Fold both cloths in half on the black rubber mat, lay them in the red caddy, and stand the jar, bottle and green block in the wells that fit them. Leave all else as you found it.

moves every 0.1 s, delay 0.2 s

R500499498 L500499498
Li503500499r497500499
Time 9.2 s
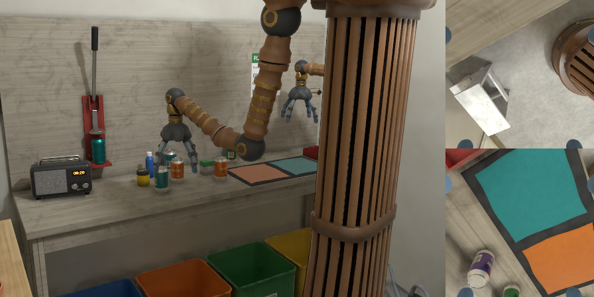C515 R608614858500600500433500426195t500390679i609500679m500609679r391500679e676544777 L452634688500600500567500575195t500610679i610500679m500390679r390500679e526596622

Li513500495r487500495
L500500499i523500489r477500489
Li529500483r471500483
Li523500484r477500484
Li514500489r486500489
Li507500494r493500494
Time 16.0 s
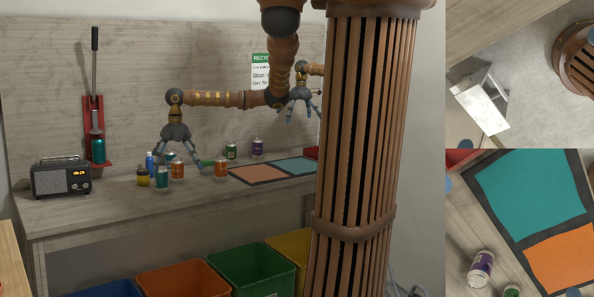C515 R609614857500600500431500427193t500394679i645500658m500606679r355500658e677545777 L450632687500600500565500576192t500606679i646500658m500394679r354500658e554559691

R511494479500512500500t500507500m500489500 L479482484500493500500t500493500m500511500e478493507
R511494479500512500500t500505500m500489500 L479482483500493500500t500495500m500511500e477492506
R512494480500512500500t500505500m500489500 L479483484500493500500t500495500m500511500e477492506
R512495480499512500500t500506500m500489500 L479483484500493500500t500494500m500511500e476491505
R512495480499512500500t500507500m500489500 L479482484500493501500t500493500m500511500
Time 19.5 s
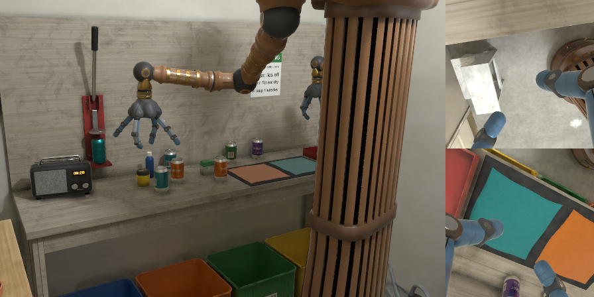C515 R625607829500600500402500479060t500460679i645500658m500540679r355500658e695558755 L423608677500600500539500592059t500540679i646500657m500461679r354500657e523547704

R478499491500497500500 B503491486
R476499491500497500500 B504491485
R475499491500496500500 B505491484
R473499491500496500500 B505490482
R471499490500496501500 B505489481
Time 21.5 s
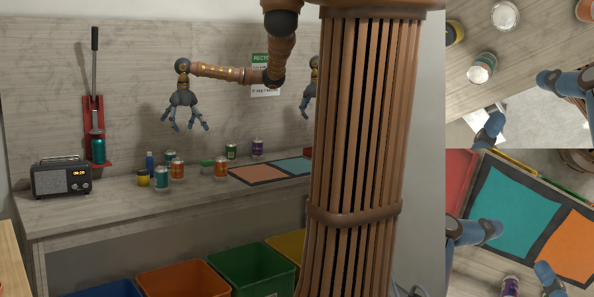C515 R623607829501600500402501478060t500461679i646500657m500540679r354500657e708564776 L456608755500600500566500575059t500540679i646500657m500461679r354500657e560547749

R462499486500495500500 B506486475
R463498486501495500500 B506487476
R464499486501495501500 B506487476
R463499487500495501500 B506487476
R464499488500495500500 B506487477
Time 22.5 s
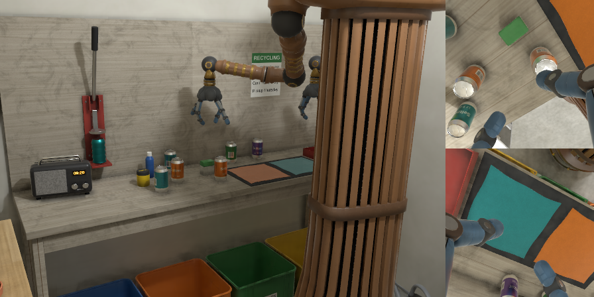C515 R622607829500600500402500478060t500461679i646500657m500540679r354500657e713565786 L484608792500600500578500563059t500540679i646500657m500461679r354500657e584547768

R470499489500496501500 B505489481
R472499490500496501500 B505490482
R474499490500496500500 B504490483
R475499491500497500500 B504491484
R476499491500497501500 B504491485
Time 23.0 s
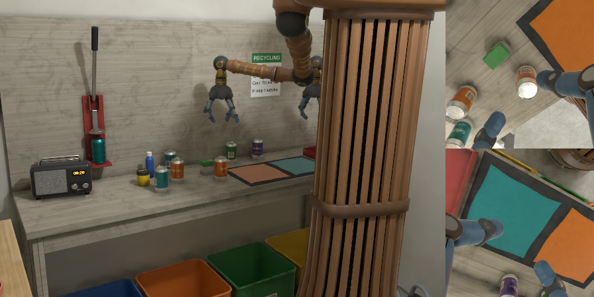C515 R622607829501600500403501477060t500461679i646500657m500540679r354500657e715563791 L499608808500600500582500557059t500540679i646500657m500461679r354500657e599547776

R478500491501497501500 B504492486
R480500492501497500500 B503493487
R482499493500498500500 B503494488
R483499494500498500500 B503494489
R485499494500498500500 B503494491
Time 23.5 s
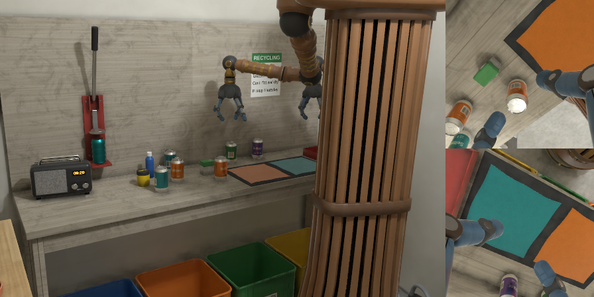C515 R622607829501600500403501477060t500461679i646500657m500540679r354500657e715563793 L509608816500600500585500553059t500540679i646500657m500461679r354500657e606547780

R488499495 B502495492
R490499496500499501500 B501496493
R491499496500498501500 B501497494
R493499495e496496505 B501498496
R495500497 B501499497
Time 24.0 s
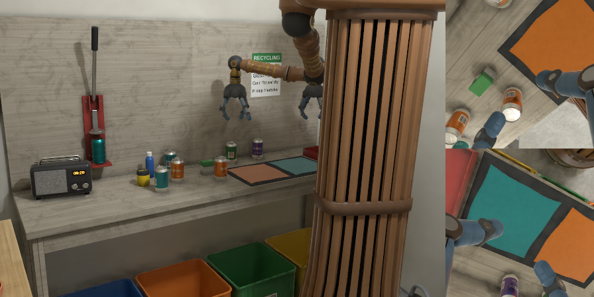C515 R622607829500600500403500477060t500461679i646500657m500540679r354500657e716563794 L516608822500600500587500550059t500540679i646500657m500461679r354500657e613547783

R497500498
hold
hold
hold
hold
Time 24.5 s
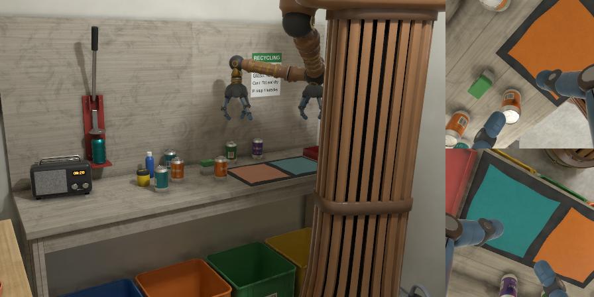C515 R622607829500600500403500478060t500461679i646500657m500540679r354500657e717562794 L517608823500600500587500549059t500540679i646500657m500461679r354500657e613547783

R500502499 L500502499
R500507499e499506501 L500507499e498507501
R500512499e499513502 L500512498e498513502
R500517499e499518502 L500517499e498518502
R500521499e499520501 L500521499e498521501
R500526498e499522500 L500526499e498523500
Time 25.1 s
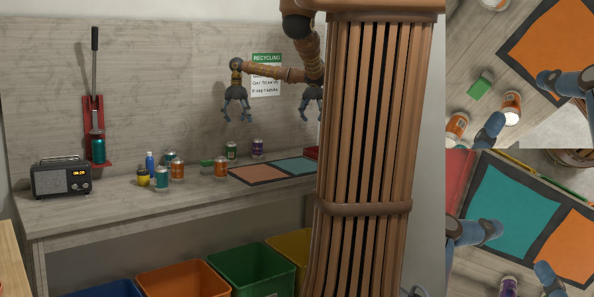C515 R622610829500600500403500478060t500461679i646500657m500540679r354500657e717565794 L517611823500600500587500549059t500540679i646500657m500461679r354500657e613550783

R500524498e499522500 L500525498e498523500
R500522499e499521500 L500522498e498522500
R500519499e499519501 L500519499e498520501
R500519498e499519502 L500519499e498519502
R500519499e499520502 L500520499e498520502
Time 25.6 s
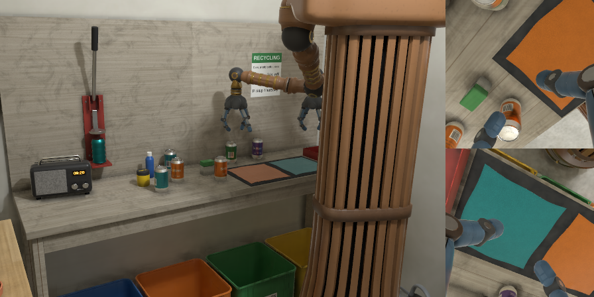C515 R622625829500600500403500478060t500461679i646500657m500540679r354500657e717580794 L517625823500600500587500549059t500540679i646500657m500461679r354500657e613565783

R500520499e499521501 L500520499e498521501
R500521499e499520501 L500520499e498521501
R500521498e499520501 L500521498e498520501
R500520499e499520501 L500520498e498520501
R500519499e499519501 L500519499e498520501
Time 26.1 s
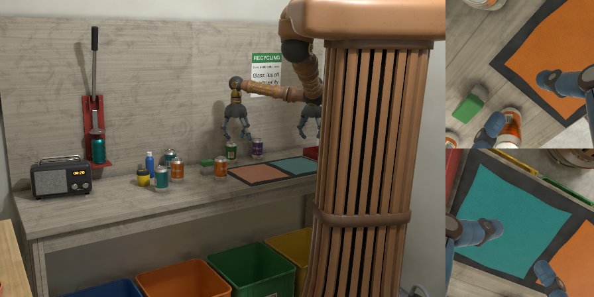C515 R622635829500600500403500478060t500461679i646500657m500540679r354500657e717589794 L517636823500600500587500549059t500540679i646500657m500461679r354500657e613574783

R500518499e499519502 L500519499e498519501
R500519498e499519501 L500519499e498520501
R500519499e499519501 L500519499e498519501
R500519499e499519501 L500519499e498519501
R500518499e499518502 L500518499e498519501
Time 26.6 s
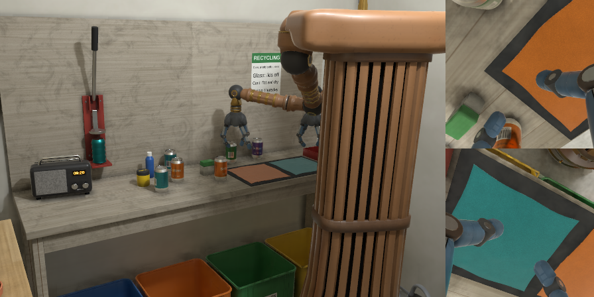C515 R622647829500600500403500478060t500461679i646500657m500540679r354500657e717602794 L517648823500600500587500549059t500540679i646500657m500461679r354500657e613587783

R500517498e499518502 L500516499e499518502
R500513499e498517503 L500513499e499516503
R500507499e498511503 L500508498e499511502
L500502498
hold
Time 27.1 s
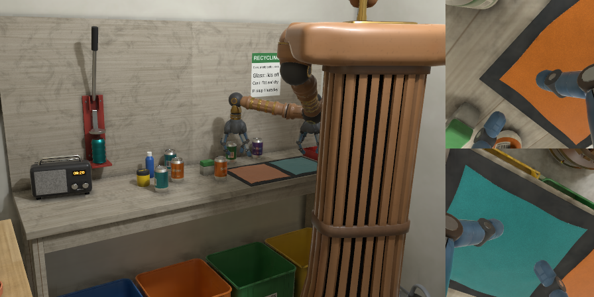C515 R622656829500600500403500478060t500461679i646500657m500540679r354500657e717611794 L517657823500600500587500549059t500540679i646500657m500461679r354500657e613595783

hold
hold
hold
L500485492
L500469483e505481510
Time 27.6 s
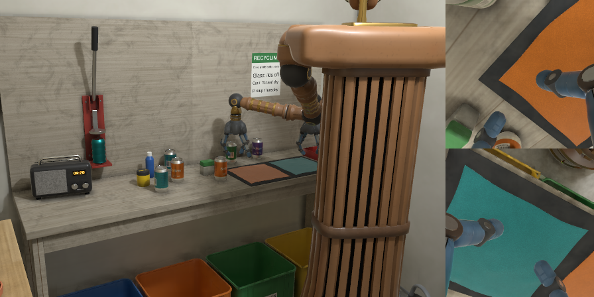C515 R622656829500600500403500478060t500461679i646500657m500540679r354500657e717612794 L517657823500600500587500549059t500540679i646500657m500461679r354500657e613596783

L501459477e511460519
L503455472499501500500e512451521
L506454469499502500500e513451517
L509457466499503500500e512459511
L512460463499504500500e516460507
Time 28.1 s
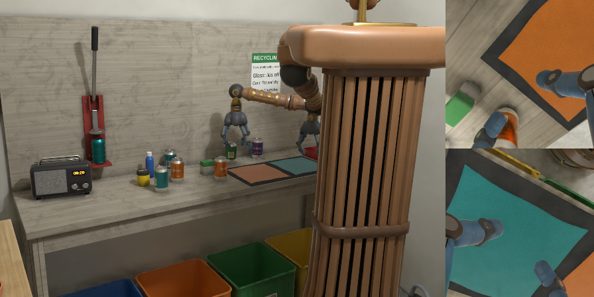C515 R622657829500600500403500478060t500461679i646500657m500540679r354500657e717612794 L518638812500600501588500548059t500540679i646500657m500461679r354500657e620577791

L514462461498504500500e515463504
L515463460498505499500e515458504
L516465460498505499500e513462502
L515467462499505500500e512476498
L513471467499504500500e509486497
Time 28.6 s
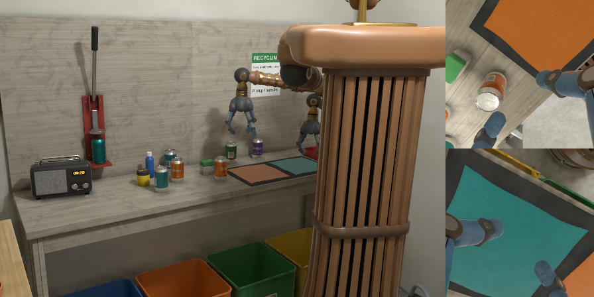C515 R622657829500600500403500478060t500461679i646500657m500540679r354500657e717612794 L525617792500600501591499541059t500540679i646500657m500461679r354500657e629556793

L508483479498502499500
L503495492
L499499499
hold
hold
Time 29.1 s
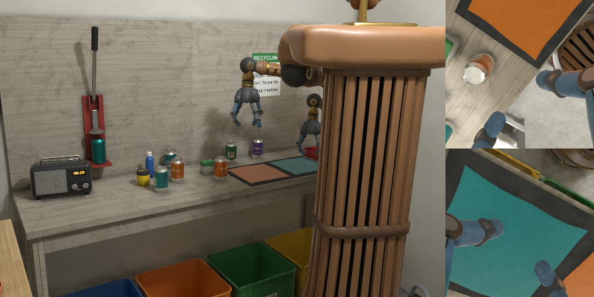C515 R622657829500600500403500478060t500461679i646500657m500540679r354500657e717611794 L530607781500600500593500536059t500540679i646500657m500461679r354500657e631552792

hold
hold
L501499498
hold
hold
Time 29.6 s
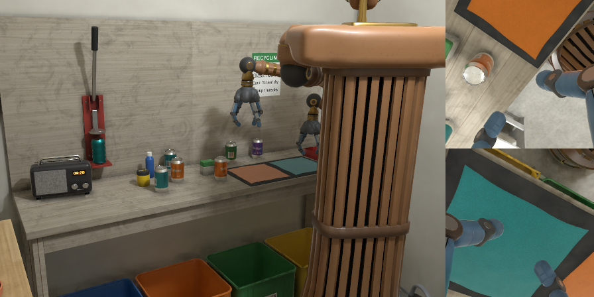C515 R622657829500600500403500478060t500461679i646500657m500540679r354500657e717611794 L529607781500600500593500536059t500540679i646500657m500461679r354500657e631552792

hold
L499504507504501501500
L499510517508501503500
L500514525512501504500
L500516529514502504500
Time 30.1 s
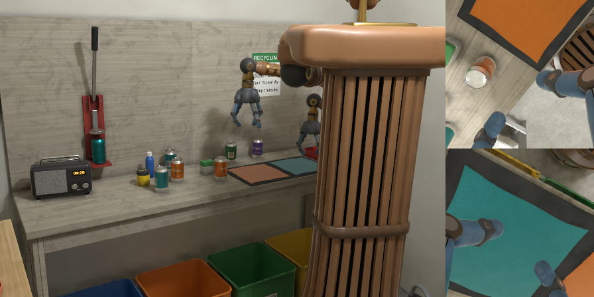C515 R622657829500600500403500478060t500461679i646500657m500540679r354500657e717611794 L529609785498600505593500536059t500540679i646500657m500461679r354500657e633553791

L499517531515502505500
L499518532515502505500e512509490
L499518532515502505500
L500517532516502505500
L499517532516502505500
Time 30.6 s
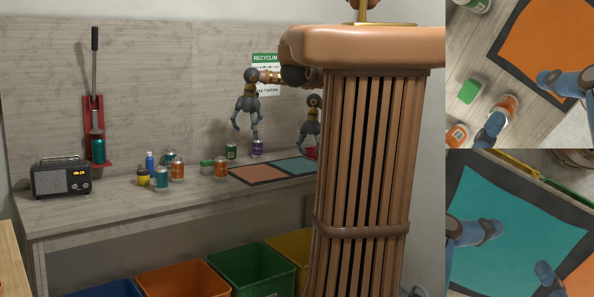C515 R622657829500600500403500478060t500461679i646500657m500540679r354500657e717611794 L529619804491595531595498532059t500540679i646500657m500461679r354500657e639558786

L499518532515502506500
L499518532515501506500
L500518531515501505500
L500517528514502505500
L499514523512501505500
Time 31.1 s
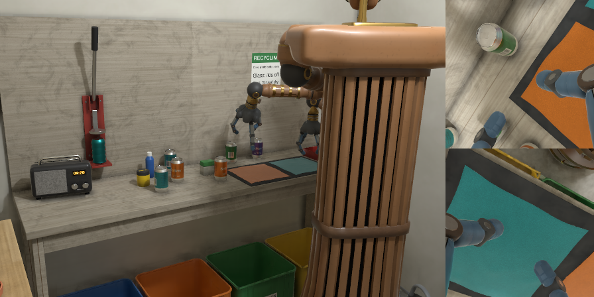C515 R622657829500600500403500478060t500461679i646500657m500540679r354500657e717611794 L529629823484582555596499529059t500540679i646500657m500461679r354500657e644568779

L499508513507501503500
L500502503503500501500
hold
hold
L499500499
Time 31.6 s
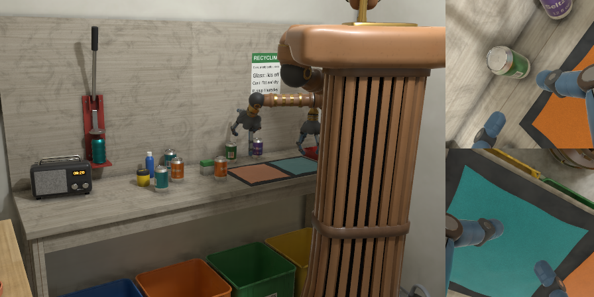C515 R622657829500600500403500478060t500461679i646500657m500540679r354500657e717611794 L529632830481574564596500528059t500540679i646500657m500461679r354500657e645573776

hold
L499500500
L499500500
L499500500
hold
hold
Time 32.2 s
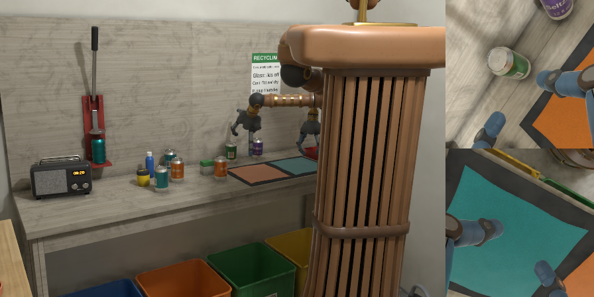C515 R622657829500600500403500478060t500461679i646500657m500540679r354500657e717611794 L529632831481574564596500528059t500540679i646500657m500461679r354500657e645573776

hold
Le498505499
Le498519492
Le498530486
Le496533484
Le494533484
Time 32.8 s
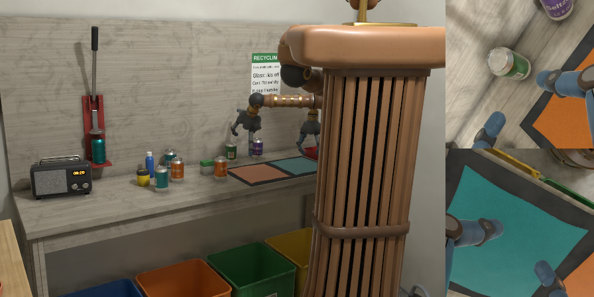C515 R622657829500600500403500478060t500461679i646500657m500540679r354500657e717612794 L529632831481574564596500528059t500540679i646500657m500461679r354500657e645580772

Le493533483
Le491532483
Le490531483
Le489531483
Le487530483
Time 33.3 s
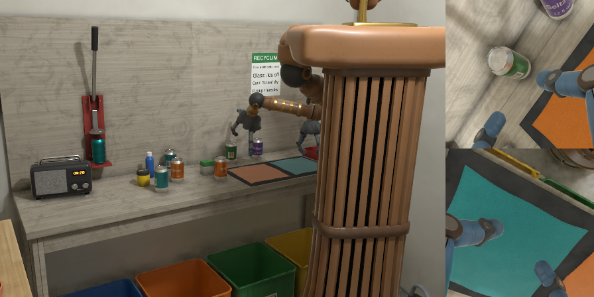C515 R622657829500600500403500478060t500461679i646500657m500540679r354500657e717612794 L528632831481574564596500528059t500540679i646500657m500461679r354500657e643594765

Le486529482
Le484529482
Le483528482
Le482527482
Le481525482
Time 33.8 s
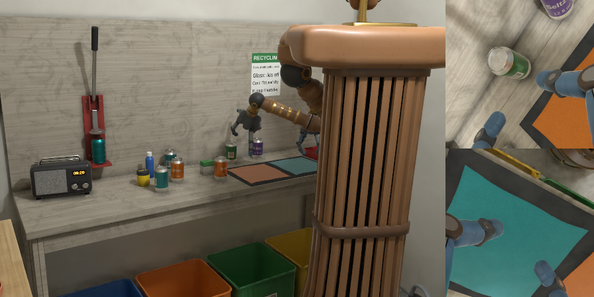C515 R622657829500600500403500478060t500461679i646500657m500540679r354500657e717612794 L528632831481574564596500528059t500540679i646500657m500461679r354500657e634614752

Le480524482
Le478524483
Le477523483
Le476521483
Le475520483
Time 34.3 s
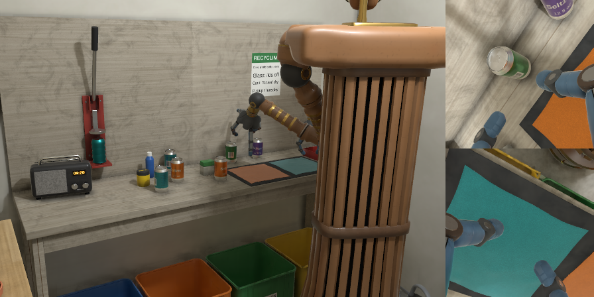C515 R622657829500600500403500478060t500461679i646500657m500540679r354500657e717612794 L528633831481574564596500529059t500540679i646500657m500461679r354500657e624627742

Le474519483
Le474517483
Le473516484
Le473515484
Le472514485
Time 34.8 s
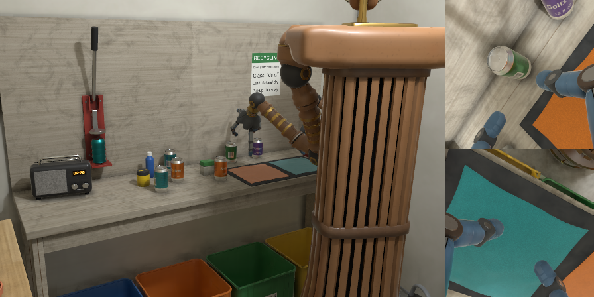C515 R622657829500600500403500478060t500461679i646500657m500540679r354500657e717612794 L528632831481574564596500529059t500540679i646500657m500461679r354500657e610637732

Le472512485
Le472511486
Le473509487
Le474508488
Le476506489
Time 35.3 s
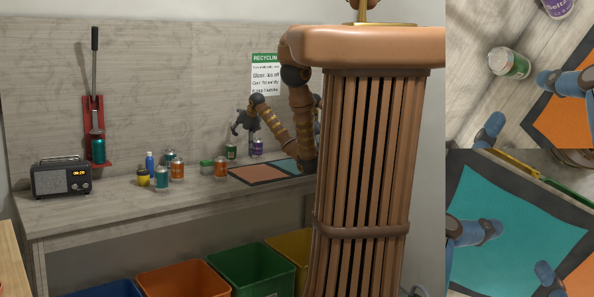C515 R622657829500600500403500478060t500461679i646500657m500540679r354500657e717612794 L528633831481574564596500529059t500540679i646500657m500461679r354500657e595644723

Le479505491
hold
hold
hold
L501499499500501500500
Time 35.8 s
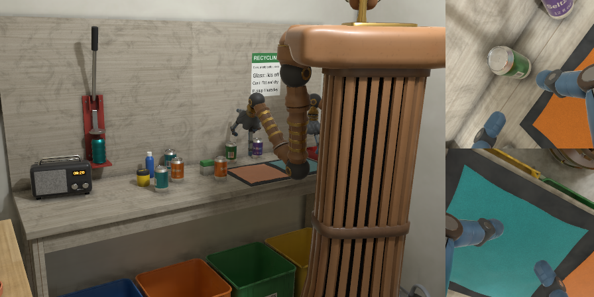C515 R622657829500600500403500478060t500461679i646500657m500540679r354500657e717612795 L528633831481574564596500528059t500540679i646500657m500461679r354500657e586646719

hold
L501499499
L501499500501500500500
L502498501e499500501
L503497501501501499500e499499503
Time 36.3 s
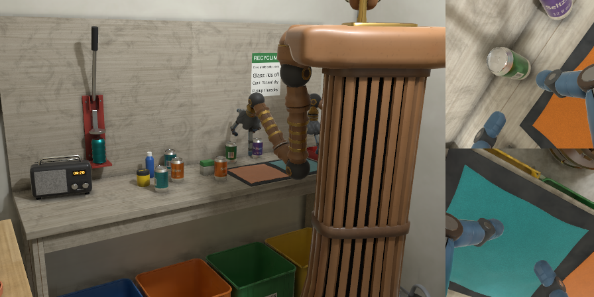C515 R622657829500600500403500478060t500461679i646500657m500540679r354500657e717612795 L529632831482574564596500528059t500540679i646500657m500461679r354500657e586646719

L503497502e501499504
L504497503501501498500e502499505
L505496503502501498500e502499505
L505495503e502499505
L506495504502501498500e501499506
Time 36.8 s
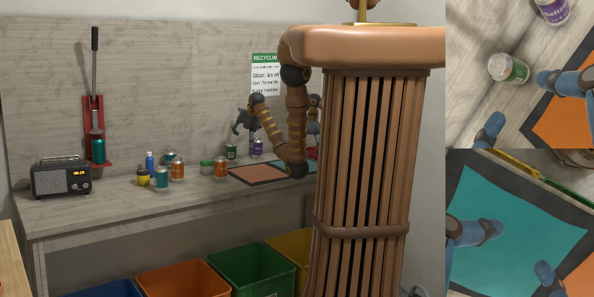C515 R622657829500600500403500478060t500461679i646500657m500540679r354500657e717612794 L530631833484574566596497526059t500540679i646500657m500461679r354500657e585646720

L506495505502501498500e501499506
L507494506502501498500e501498506
L507493506502501498500e500498507
L507493506503502498500e500499507
L508492507503502497500e500499507
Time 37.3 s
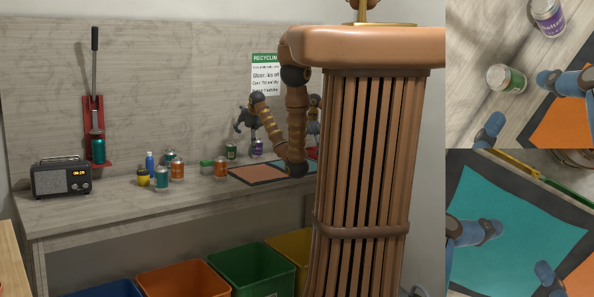C515 R622657829500600500403500478060t500461679i646500657m500540679r354500657e717611794 L534628837488572568597493525059t500540679i646500657m500461679r354500657e585646722

L508491507503502497500e499498508
L508491508503502497500e499498507
L509491508503502497500e498498507
L509490508503502497500e498498508
L509489508503502497500e497498508
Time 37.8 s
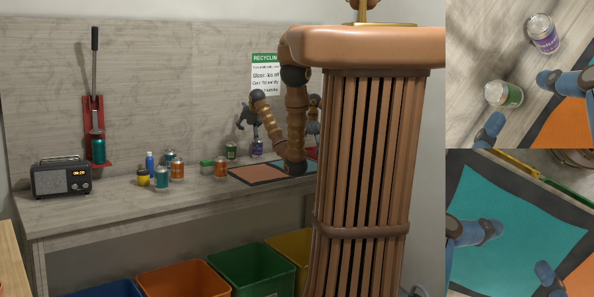C515 R622657829500600500403500478060t500461679i646500657m500540679r354500657e717612794 L538624841494569572597487521059t500540679i646500657m500461679r354500657e584645725

L509489508503502497500e497498508
L510489508503503497500e496498508
L510488508503503497500e495498508
L509487508504503497500e495498508
L510487508504503497500e495498508
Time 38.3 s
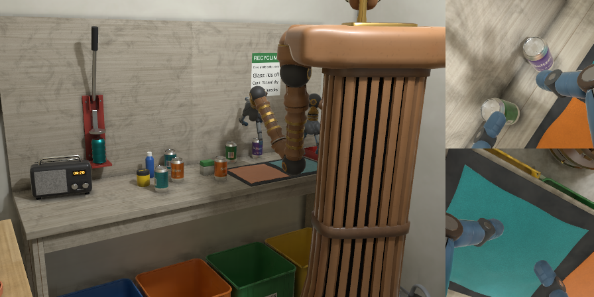C515 R622657829500600500403500478060t500461679i646500657m500540679r354500657e717612794 L543619846500566575597481516059t500540679i646500657m500461679r354500657e583644729

L510486507503503497500e494498509
L509486507503503497500e493497509
L510487507503503497500e492497508
L510487507503503497500e492498508
L510487506503504498500e491497508
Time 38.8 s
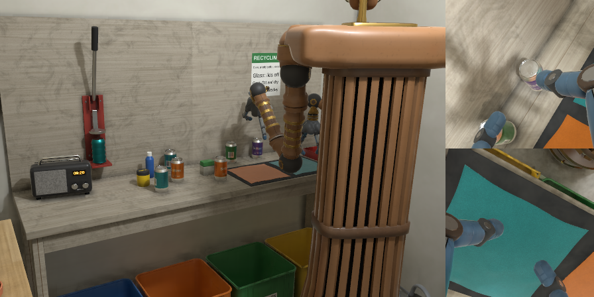C515 R622657829500600500403500478060t500461679i646500657m500540679r354500657e717612794 L549611852508561579596475509059t500540679i646500657m500461679r354500657e579643734

L509487506503504498500e490497508
L509487505502504497500e489497508
L509488504502504497500e489497507
L509488504502504498500e489497506
L509489503502504498500e488497506
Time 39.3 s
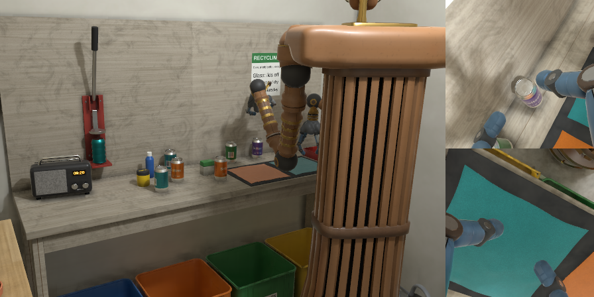C515 R622657829500600500403500478060t500461679i646500657m500540679r354500657e717612794 L555604856517558580595470502059t500540679i646500657m500461679r354500657e573641737

L509490503501504498500e487497506
L509491502501504498500e486497506
L508492501501504498500e486497505
L508493500500504498500e486497504
L508494500500504498500e485497504
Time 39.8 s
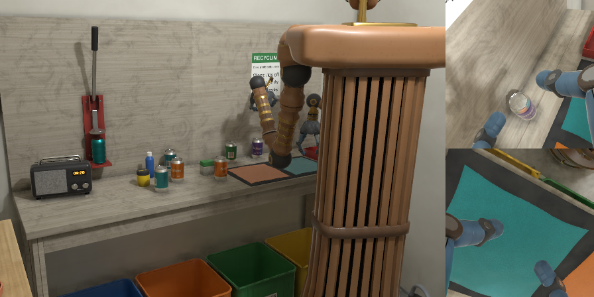C515 R622657829500600500403500478060t500461679i646500657m500540679r354500657e717612794 L560599858524555580594467495059t500540679i646500657m500461679r354500657e566640740

L507495499500504498500e485497503
L507496499499504498500e484497502
L507496498499504499500e483496502
L505497498499503499500e483497502
L504497498499503498500e483496502
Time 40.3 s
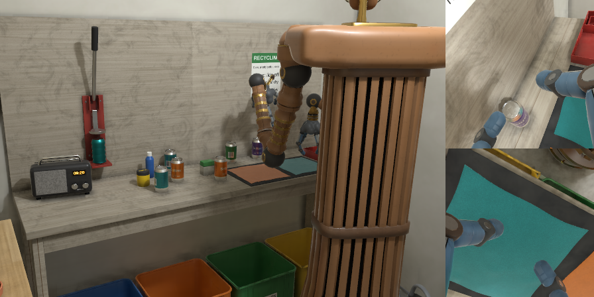C515 R622657829500600500403500478060t500461679i646500657m500540679r354500657e717612794 L564597858531555578593464489059t500540679i646500657m500461679r354500657e560639741

L504496498499503498500e482495502
L503496497499503499500e481495502
L502497497498502500500e480495502
L501497497498501500500e480494501
L500497497498501499500e480494500
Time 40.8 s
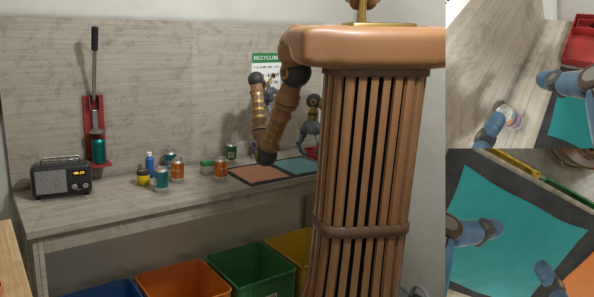C515 R622657829500600500403500478060t500461679i646500657m500540679r354500657e717612794 L566596858536557574591462485059t500540679i646500657m500461679r354500657e548637741

L499498497498501499500e479494499
L498500496498501500500e478493498
L497502496498501500500e478493497
L497504495497500500500e478493497
L496505494496500500500e479493496
